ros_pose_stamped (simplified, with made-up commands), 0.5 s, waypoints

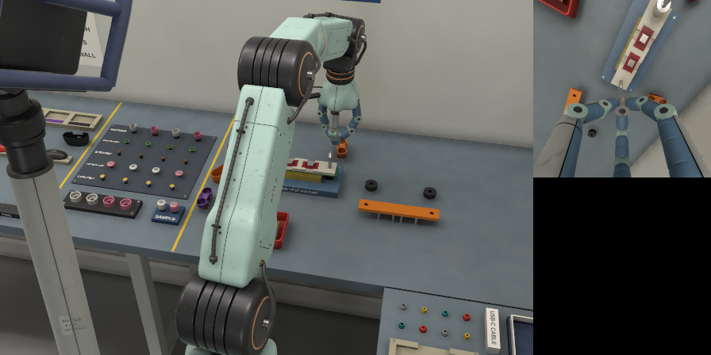R 499 -279 143, 0 0 -100, 92 -39 0, 15, tips 0 -16 146, 13 8 146, -14 8 146. Base. Camera -628 -8 1002, 76 -7 -65, -12 -99 -2
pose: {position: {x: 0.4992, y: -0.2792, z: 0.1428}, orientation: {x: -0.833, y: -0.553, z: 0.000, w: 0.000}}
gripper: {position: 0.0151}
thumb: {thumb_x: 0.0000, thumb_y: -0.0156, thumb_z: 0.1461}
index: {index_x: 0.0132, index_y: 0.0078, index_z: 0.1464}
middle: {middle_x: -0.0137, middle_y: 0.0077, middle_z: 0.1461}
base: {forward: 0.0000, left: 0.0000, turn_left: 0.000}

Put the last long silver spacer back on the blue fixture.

pose: {position: {x: 0.4951, y: -0.2654, z: 0.1268}, orientation: {x: -0.816, y: -0.577, z: 0.000, w: 0.003}}
gripper: {position: 0.0004}
thumb: {thumb_x: 0.0000, thumb_y: -0.0111, thumb_z: 0.1443}
index: {index_x: 0.0064, index_y: 0.0046, index_z: 0.1435}
middle: {middle_x: -0.0077, middle_y: 0.0037, middle_z: 0.1431}
base: {forward: 0.0001, left: 0.0000, turn_left: 0.000}
